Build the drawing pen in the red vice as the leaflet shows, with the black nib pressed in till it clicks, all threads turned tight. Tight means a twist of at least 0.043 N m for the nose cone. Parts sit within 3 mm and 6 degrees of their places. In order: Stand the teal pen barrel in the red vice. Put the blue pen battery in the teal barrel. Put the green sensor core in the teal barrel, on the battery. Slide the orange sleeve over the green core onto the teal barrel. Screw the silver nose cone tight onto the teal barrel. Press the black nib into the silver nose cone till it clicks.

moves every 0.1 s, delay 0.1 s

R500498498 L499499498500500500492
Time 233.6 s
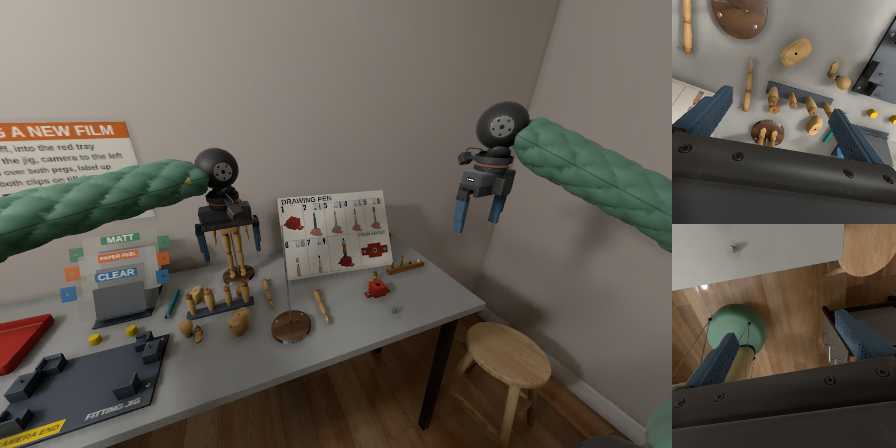C525 R578560380500600500591500542110e669560314 L430582384500600500409500458110e342545295

R497499506 L491502499502500501500
R492501519 L478508500504501501484
R488503529 L464514502506502502500
R486504534 L454518502508502503488
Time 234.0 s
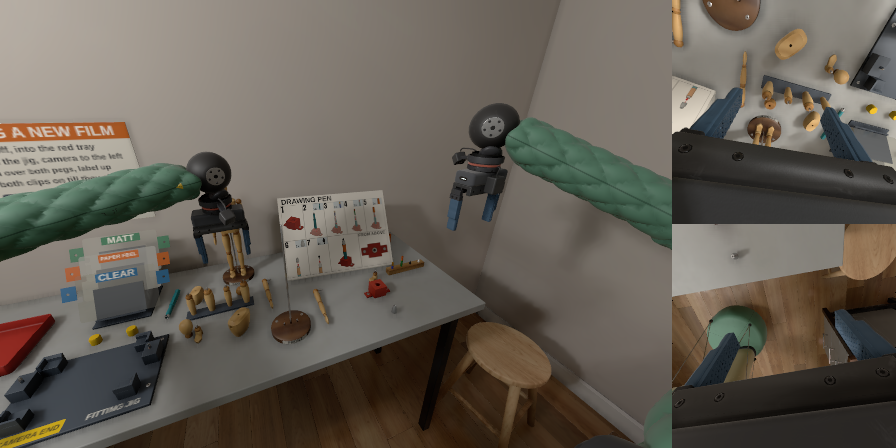C525 R574562389500600499591500542110e667555318 L419587385497600506409500459080e337547290

R486505536 L451519502509502503500
R486504536 L451519502509503504487
R487504536 L452519502509503504500
R487505538e481475524 L450519503509502504488
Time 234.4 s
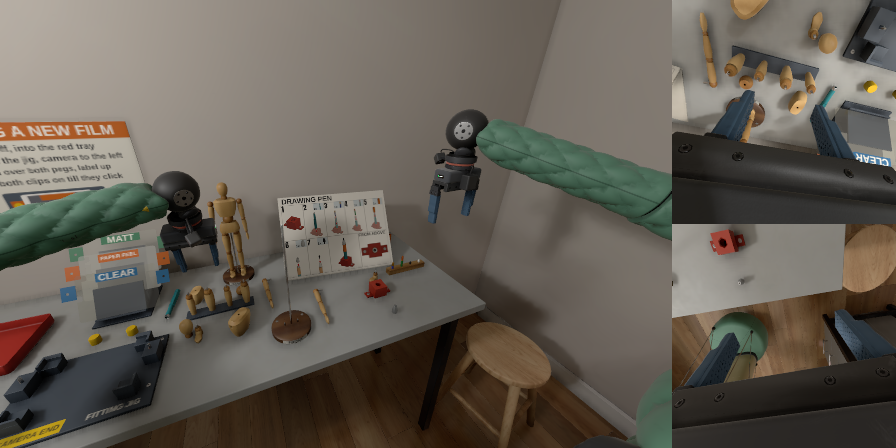C525 R569564404500600499591500542110e662544326 L401595386493598518407501463065e327552277

R486505538e479477525 L450519503509502504500
R485505537 L451520502509503503485
R486504536 L454524502510503503500
R486504536 L457528502511503504489e487516474
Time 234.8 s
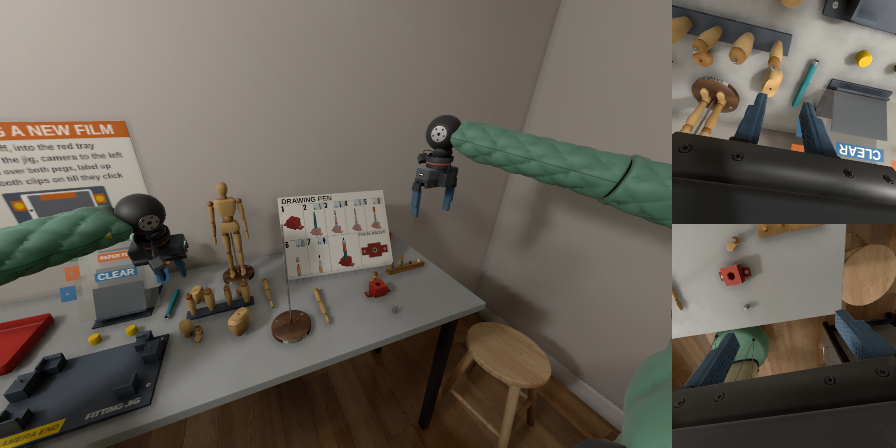C525 R563567423500600499591500542110e654534335 L378606388489594534406501467029e319558263

R487504534 L467535502510503504500
R489504530 L480542502510502504493
R493502520e481483515 L491542501508502503500
R497500507e489487507 L497532500506502502500
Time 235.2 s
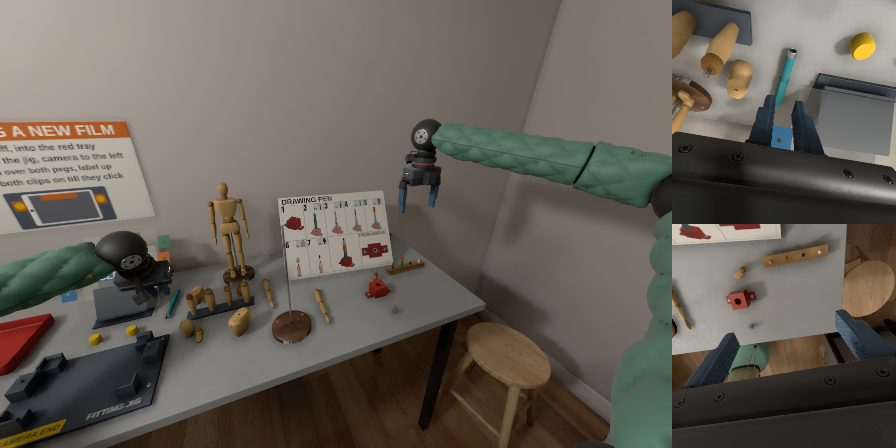C525 R559569434500600499591500542110e646527342 L370624389486588545405500470020e315567255

Re493494505 L500518499504501501500
R500497497501500500500 L500507498
hold
hold
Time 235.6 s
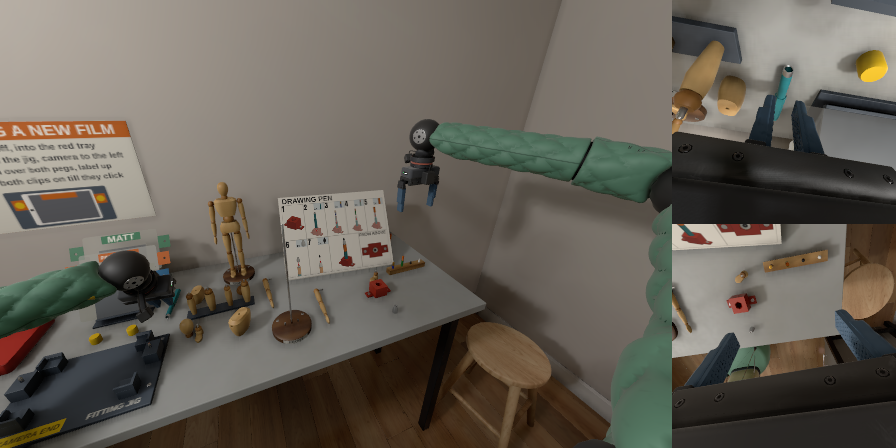C525 R559569434500600500591500542110e646526342 L370627389485587548404500471020e315570254

hold
L500499499
R499497498
R499496497 L500498498
R499496497
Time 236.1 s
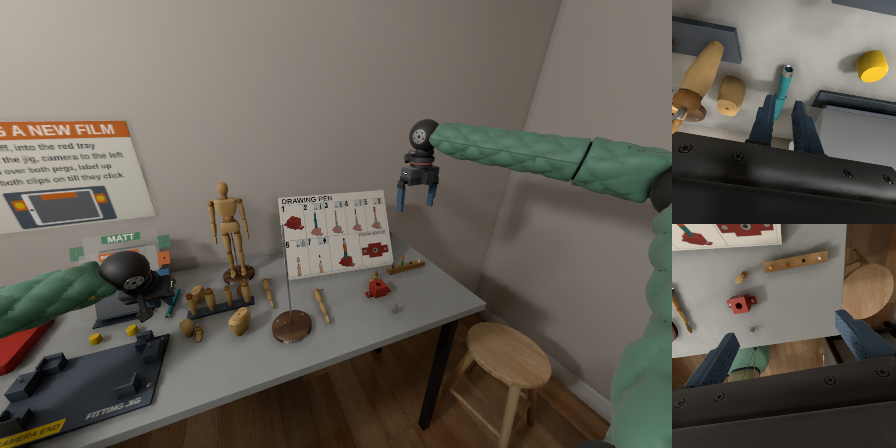C525 R559569434500600500591500542110e646526341 L370627389485587548404500471020e315570254

hold
hold
L501505499
R500498498 L502512500
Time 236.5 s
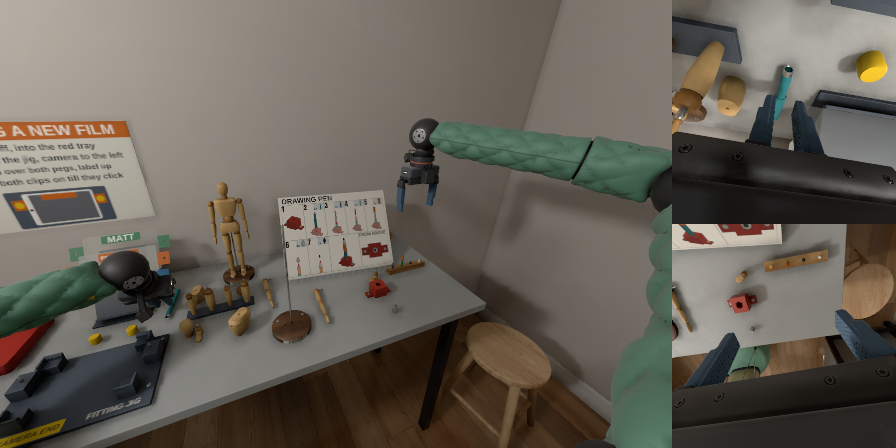C525 R559568434500600500591500542110e646526342 L370627389485587548404500471020e315570254

L501515500
L500514499
L500511499
L500507499
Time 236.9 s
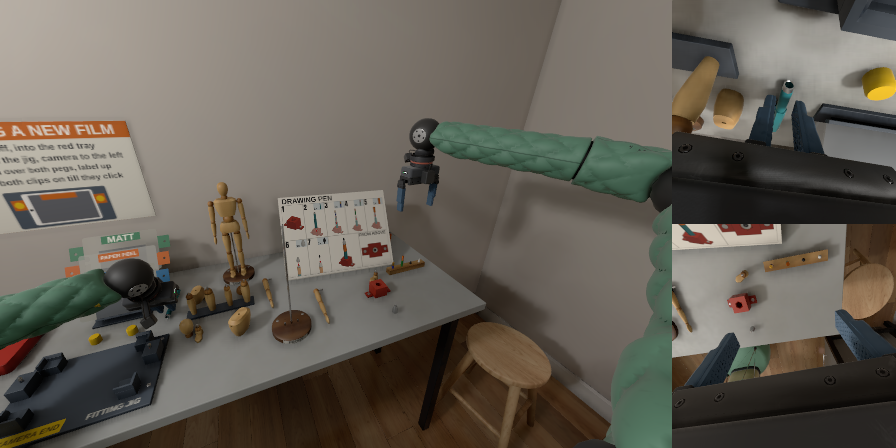C525 R559568433500600500591500542110e646526341 L371634389485587547404500471020e315573254

L500503499501499500500
hold
L500498499500500500500
L500498499500500500480
